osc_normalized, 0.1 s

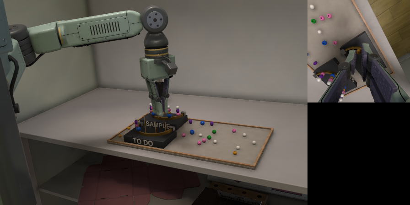R 701 -156 118, 0 0 -100, -70 71 0, 9. Base. Camera -147 -409 431, 90 29 -32, 28 -96 -8

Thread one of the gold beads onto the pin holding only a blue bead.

[0.030, 0.130, 0.002, 0.000, 0.000, 0.000, 0.87, 0.000, 0.000, 0.000]
